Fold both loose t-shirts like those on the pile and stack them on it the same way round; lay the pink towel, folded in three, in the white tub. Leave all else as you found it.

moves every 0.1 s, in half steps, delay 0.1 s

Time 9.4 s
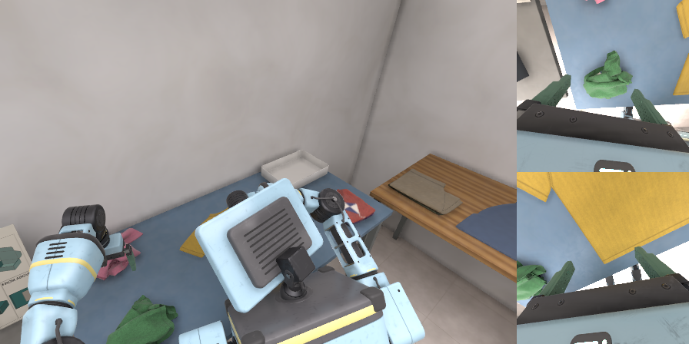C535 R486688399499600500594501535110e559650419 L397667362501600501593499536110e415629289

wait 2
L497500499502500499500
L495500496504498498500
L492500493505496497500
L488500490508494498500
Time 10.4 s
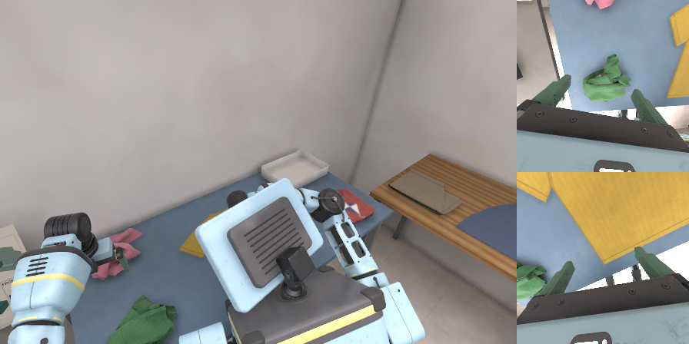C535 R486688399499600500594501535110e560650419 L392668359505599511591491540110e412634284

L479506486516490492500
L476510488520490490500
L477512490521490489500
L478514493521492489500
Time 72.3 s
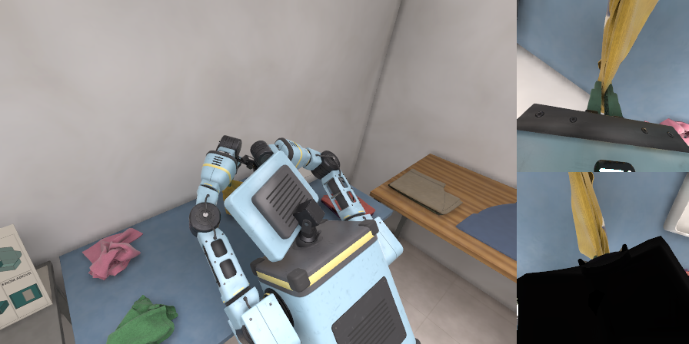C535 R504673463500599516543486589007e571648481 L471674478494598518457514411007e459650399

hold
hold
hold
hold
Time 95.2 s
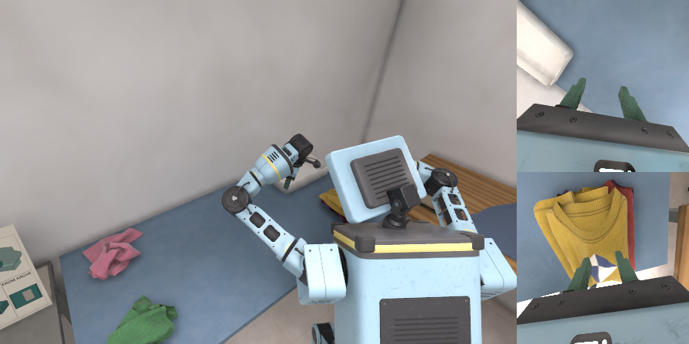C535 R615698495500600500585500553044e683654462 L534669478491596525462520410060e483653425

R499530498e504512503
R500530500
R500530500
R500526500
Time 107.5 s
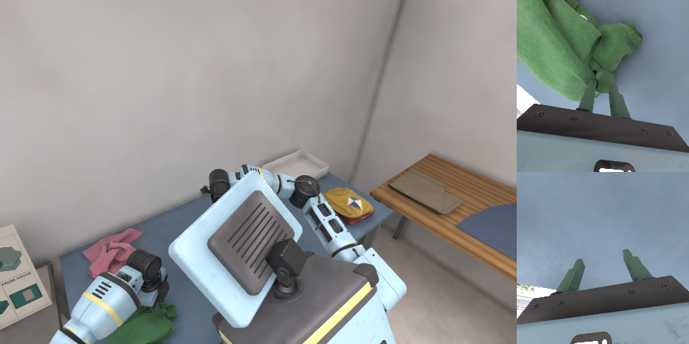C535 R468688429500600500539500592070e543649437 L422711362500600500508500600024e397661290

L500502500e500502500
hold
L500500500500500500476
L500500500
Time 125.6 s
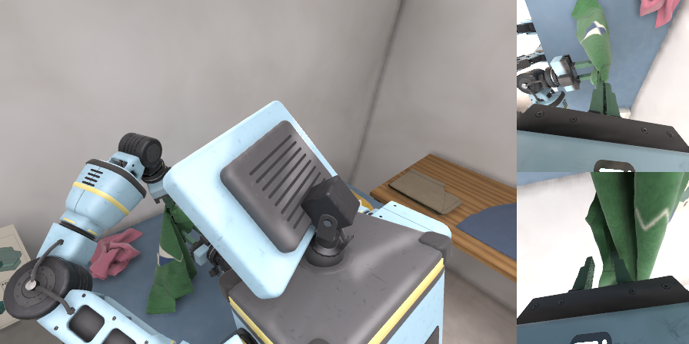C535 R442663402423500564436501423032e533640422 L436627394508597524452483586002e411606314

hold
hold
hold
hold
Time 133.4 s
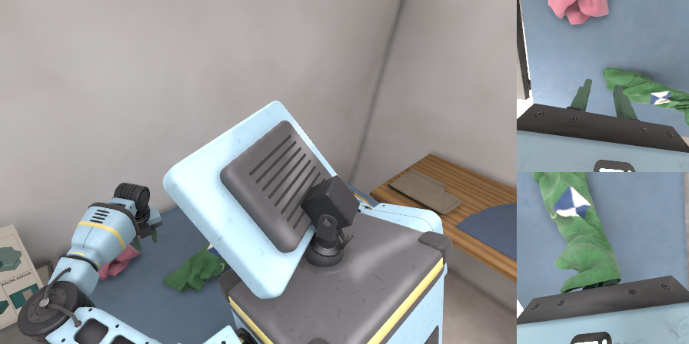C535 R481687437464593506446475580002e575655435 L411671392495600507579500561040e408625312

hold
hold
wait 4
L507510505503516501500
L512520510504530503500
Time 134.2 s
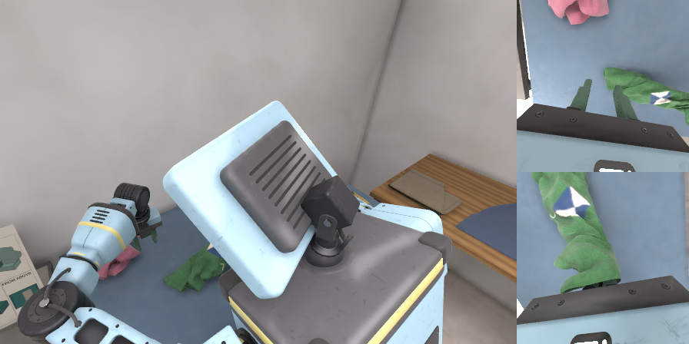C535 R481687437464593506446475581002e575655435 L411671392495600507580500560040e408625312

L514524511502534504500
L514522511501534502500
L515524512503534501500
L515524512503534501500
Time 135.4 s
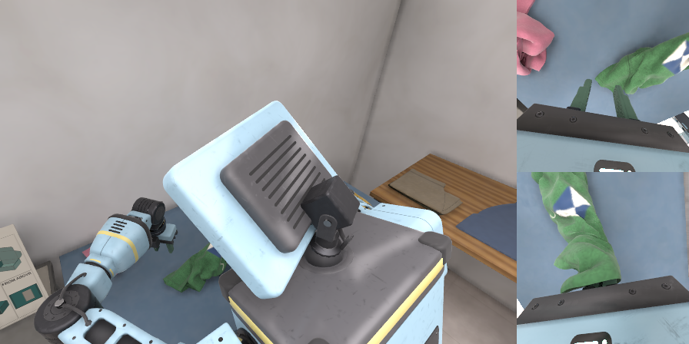C535 R481687437464593506446474580002e575655435 L420686400499599515599503486040e410633315

L514524511503534501500
L515524512504534503500
L514524511504534503500
L514522511503534501500
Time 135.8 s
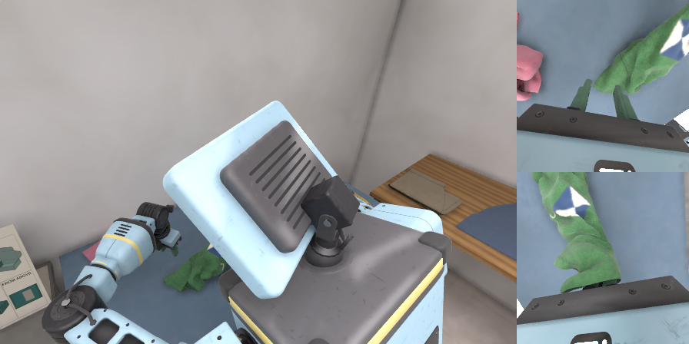C535 R481687437464593506446474580002e575655435 L423692402502599517592505461040e411636316

L514524511501534502500
L514524511502534504500e506506512
L514524511504534503500e506504511
L514522511503534501500
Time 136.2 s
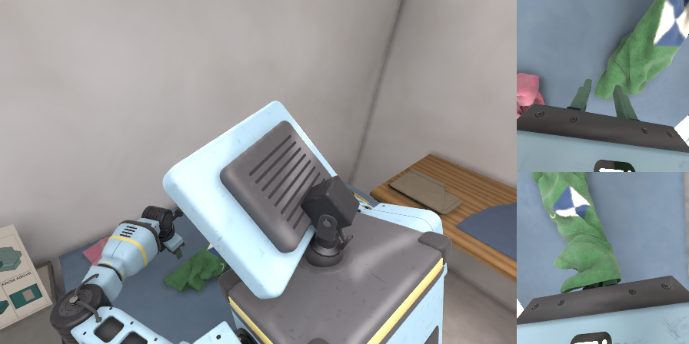C535 R481687437464593506446475581002e575656435 L426697404505598517579507439040e412638318

L514524511503534501500
L514522511503532501500
L508514507501520502500
hold
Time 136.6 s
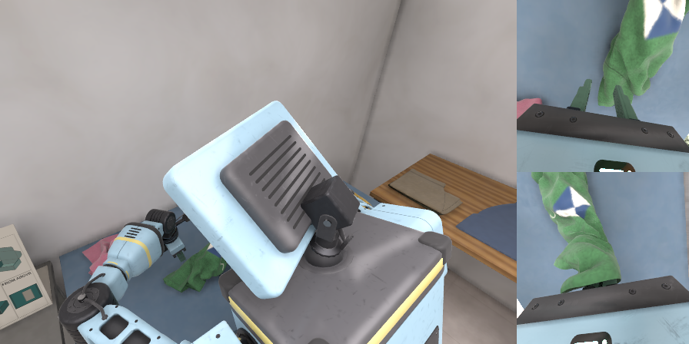C535 R481687437464593506446475581002e575655435 L429702407509598517562508422040e414641320

hold
hold
L509510504496500500497
L519522510492500502496
L524528512489500501500
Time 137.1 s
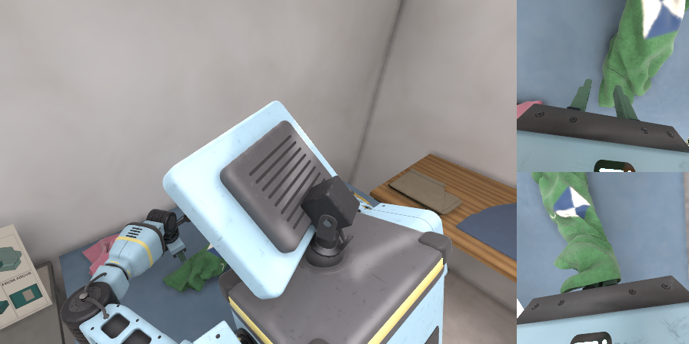C535 R480687437464593506446474580002e575655435 L430702407509598516561508421040e415641322

L519528510489500501500
L513528507490502503500
L512528505490502503500
L509526504494500501500
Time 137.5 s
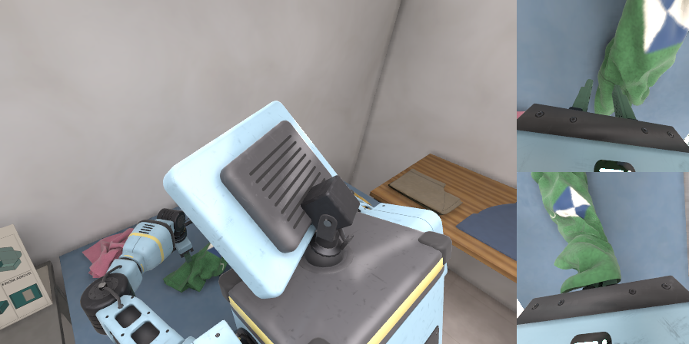C535 R481687437464593506446475581002e575655435 L434709409507599508561502421036e420643329

L506528503
L504528503
L505528502500500500497
L503528501
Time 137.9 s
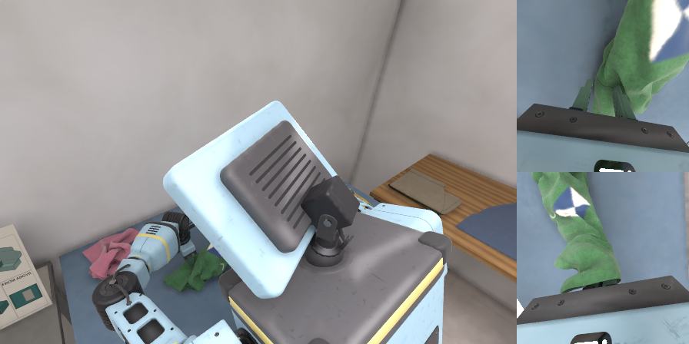C535 R480687437464593506446474580002e575655435 L436715410507600505561500421036e423646331

L503526501
L500518500
hold
hold
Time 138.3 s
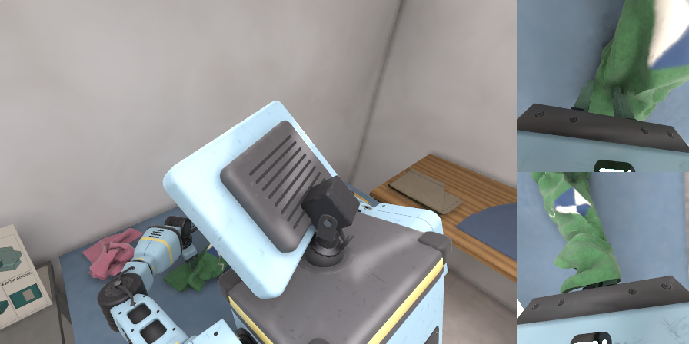C535 R481687437464593506446474580002e575655435 L436720410507600505561500421033e424649332

hold
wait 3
L500502500500500500495
L501502497
hold
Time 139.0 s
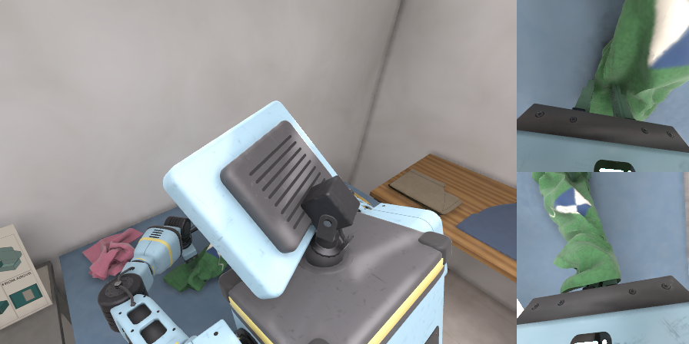C535 R481687437464593506446475580002e575656435 L436720410507600505561500421028e424649332

hold
hold
L500502500500500500494
L502502499
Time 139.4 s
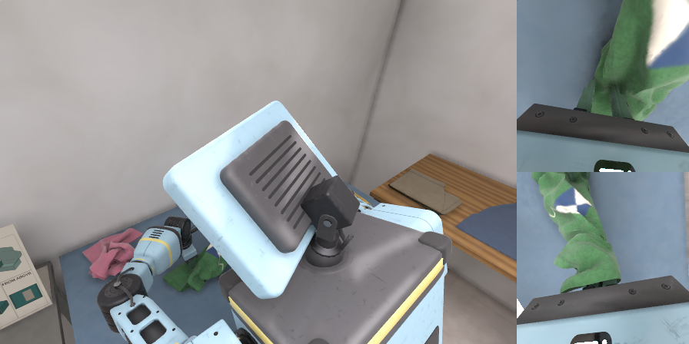C535 R481687437464593506446474580002e575655435 L436720410508600505561500421023e424649332

hold
L499502498
L499502498501500502495
hold
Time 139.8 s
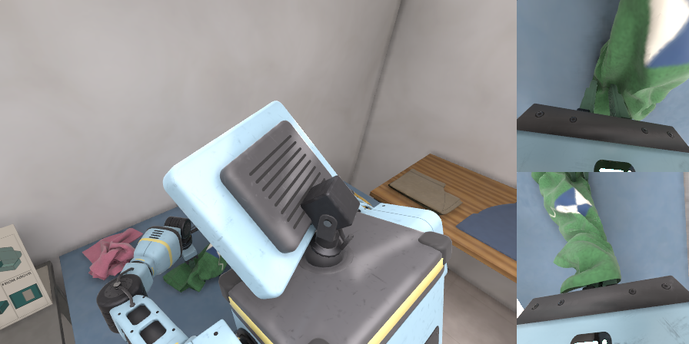C535 R481687437464593506446474580002e575655435 L437720410508600505561500421017e424649332

L500502500
hold
L500502500500500500494
hold
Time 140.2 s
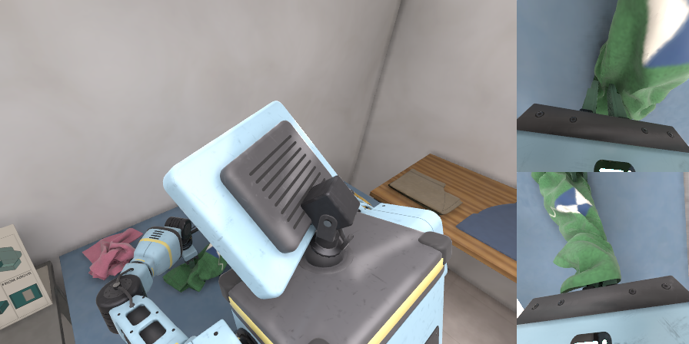C535 R481687437464593506446474580002e575655435 L437720410507600506561500421012e424649331

hold
hold
L500502500500500500494
L500502500500500500494
hold
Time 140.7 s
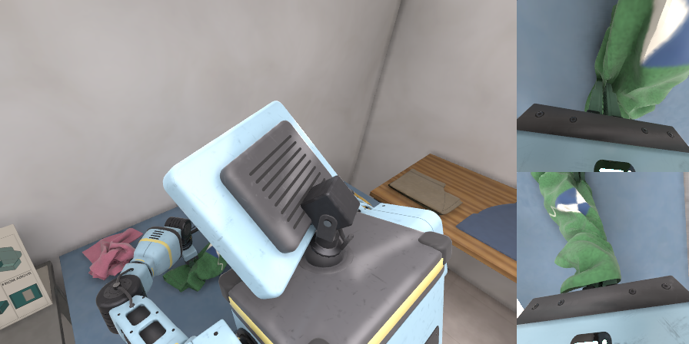C535 R481687437464593506446474580002e575655435 L437720410507600506561500421004e424649331

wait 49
R501498502499500498500 L500476496503500501500e486480491
R503496505500500496500 L498448492506500503500
R501492506501500493500 L498434492509500504500
R503490505501498493500 L499438489508498503500
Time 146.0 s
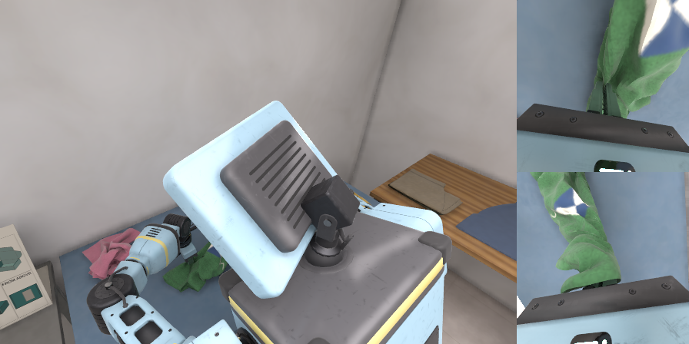C535 R481686437466594506446476580002e574655435 L436713409505599509561504421004e421646329

R503488505500498496500 L497436490508498503500
R503486505500500496500 L498438492508500503500
R503482505502500495500 L499436494510500502500
R502480504502500495500 L496436493508498503500e482466478
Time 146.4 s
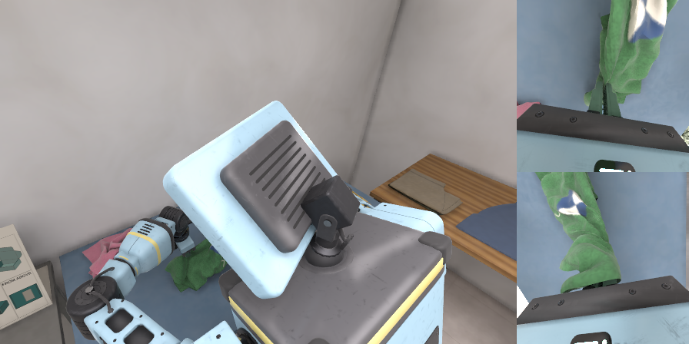C535 R481683439470595506444477580002e572653436 L436699407503599516561511422004e416640324

R502482504499500494500 L495436491509498504500e484464481
R502480504500500496500 L499436494509500504500
R503478501504500500500 L499436494509500504500
R502474499509502504500 L499436494509498504500
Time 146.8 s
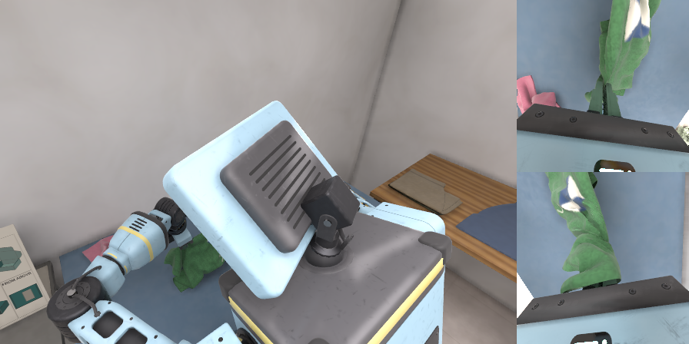C535 R482679439473596507443479580002e570650436 L436685405500597523561518423004e412633319

R501470502510502506500 L497436495510498506500
R501468502510502506500 L498434496509498509500
R502464504510502506500 L497434495509498509500
R504460503510502506500 L497434495508498507500e495464487
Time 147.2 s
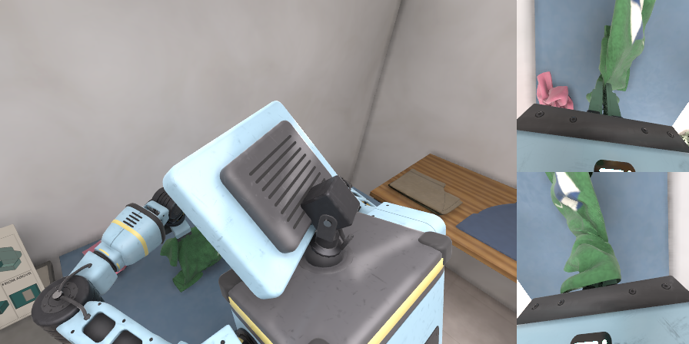C535 R482673439469594514445470578002e571648437 L435671404494595530561527426004e410627316

R503456501510502506500 L497434495510498506500e495462487
R500450500510502506500 L498434496511498508500
R500450500509502504500 L497438495509498509500
R501442502510502506500 L498432496511498508500
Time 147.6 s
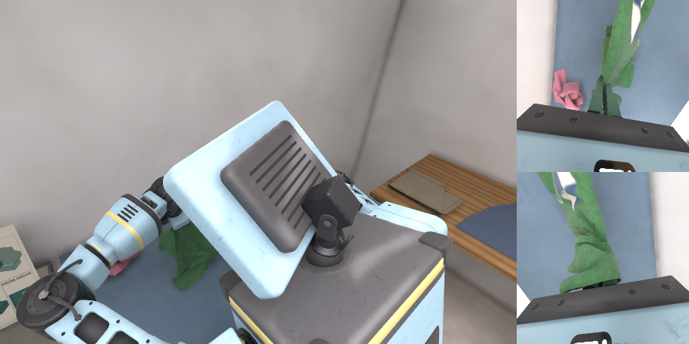C535 R482663440465591521448462577002e572644438 L435657403488592537561536429004e409620313

R502440499508502507500 L498434496510498506500
R503438501510502506500 L498434496508498507500
R500434500510502506500 L498432496509498509500
R500432500510502506500 L498432496511498508500e502468490
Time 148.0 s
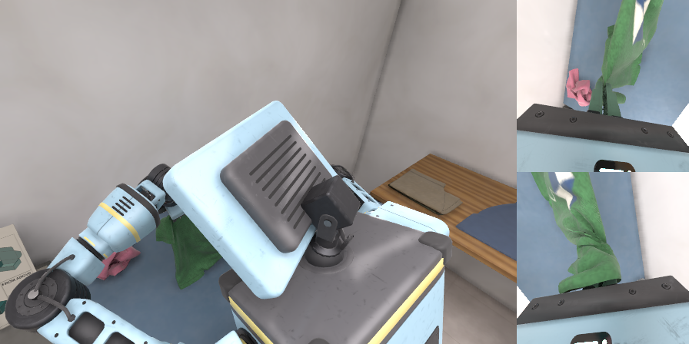C535 R483649440461588528451454574002e571638439 L434642402483589543560544433004e409614312

R502428499510502506500e498452505 L496434497511498508500e503464489
R503424501510502506500e507436505 L496434497509498509500
R503420501510502506500e504438503 L498432496509498509500
R502418499510502506500e502438499 L498430496510500506500
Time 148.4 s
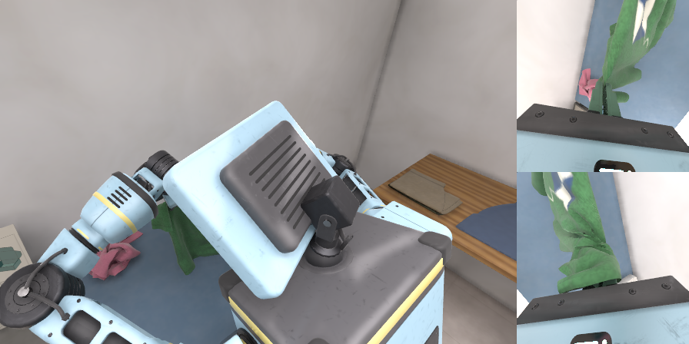C535 R483633440457583535454447571002e570628440 L434627401477584549557553437004e410606310

R502418499510502506500e503434496 L496432497510500506500
R502412499511502508500e503434494 L496430497511498508500
R502412499510502506500e504432491 L499432498509498509500
R502414499508502507500e502432487 L500436500509498509500
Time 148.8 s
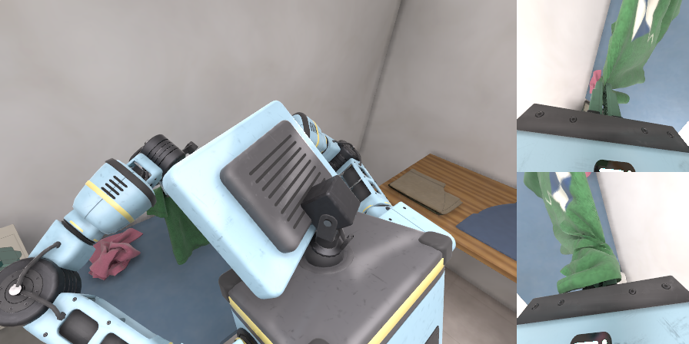C535 R483615439454578542458439568002e571614439 L433613400472579555555560442004e411600309

R502446499505502504500e500460491 L500460500
R500480500
hold
L498500501
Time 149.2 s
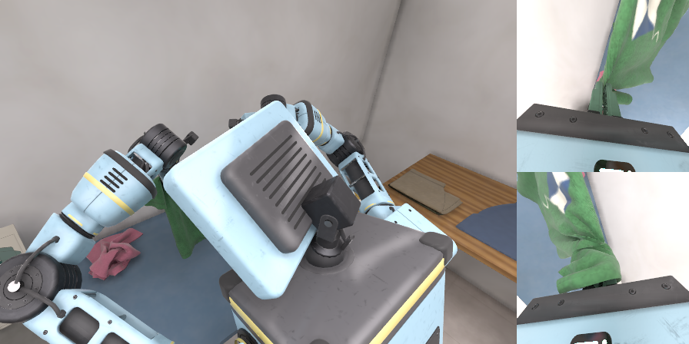C535 R484606439453576544460437566002e571605438 L434606400470576557553563444004e413596309

hold
hold
hold
hold
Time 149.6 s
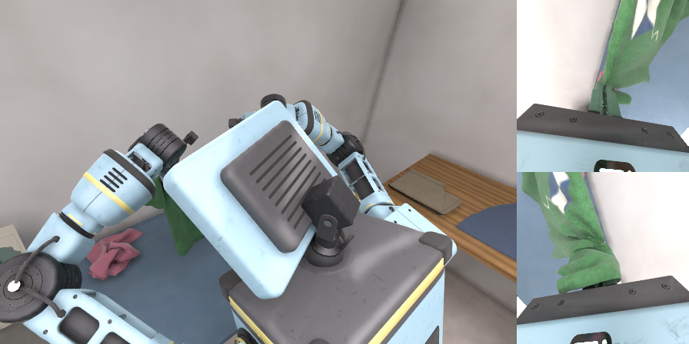C535 R484605439452576544460437566002e571605438 L434605400470576557553564444004e413596309

hold
hold
R502500499
hold
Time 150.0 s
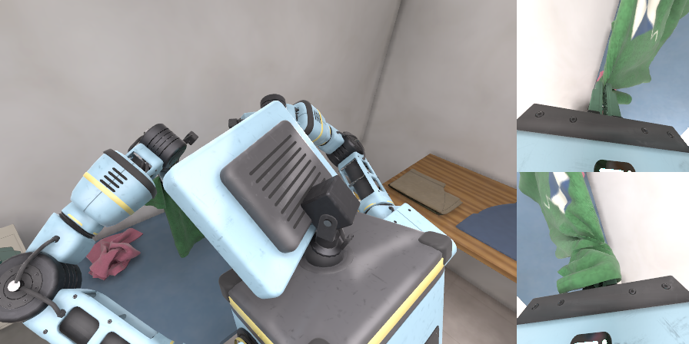C535 R483606439453576544460437566002e571605438 L434606400470576557553564444004e413596309

R500500500
hold
hold
hold
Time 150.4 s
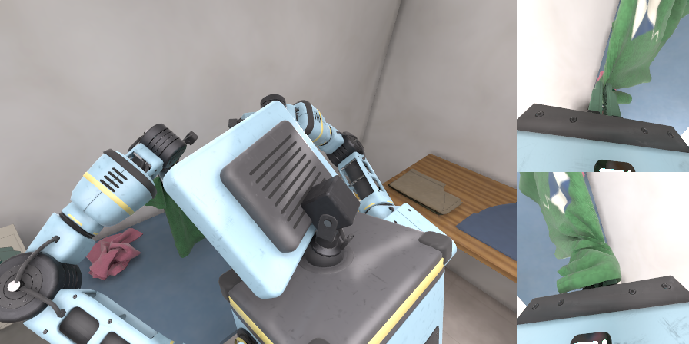C535 R483606439453576544460437566002e571605438 L434606400470576557553564444004e413596309

hold
hold
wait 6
B500499500
B499495500
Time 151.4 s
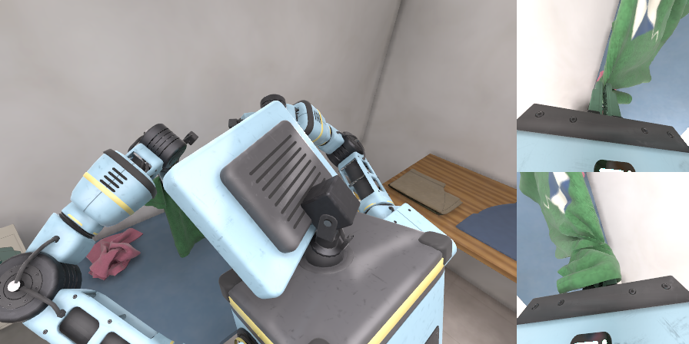C535 R483606439453576544460437566002e571605438 L434606400470576557553564444004e413596309

B498488500
B497481499
B496476499
B495472499
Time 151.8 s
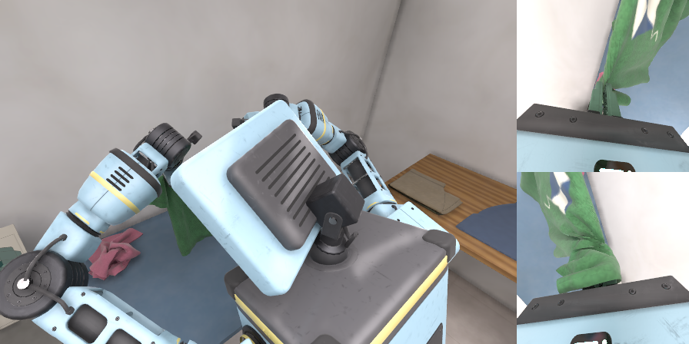C535 R487606441453576544460437566002e575605440 L437606402470576558554563444004e417596311

B495468500
B495466499
B494465499
B494466499
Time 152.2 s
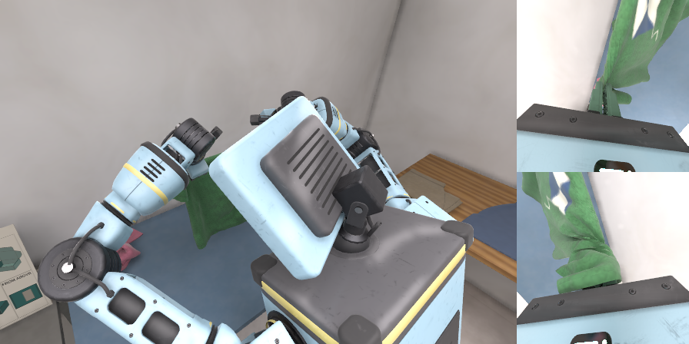C535 R500606447453576544460437566002e587605446 L450606409470576558553564444004e429596318

B495468499
B495471499
B496475500
B497480500
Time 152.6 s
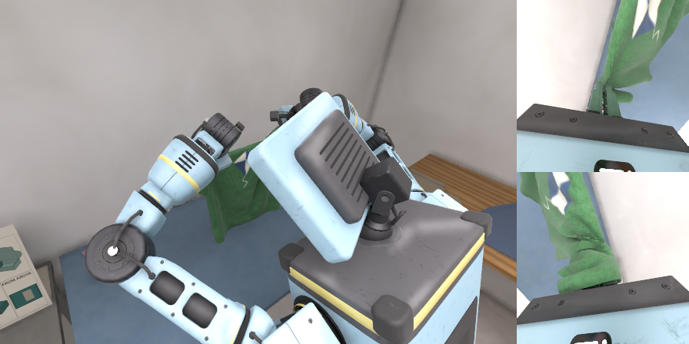C535 R513606455453576544460437566002e600605453 L463606416470576558553564444004e441596325

B498486500
B499493500
hold
hold
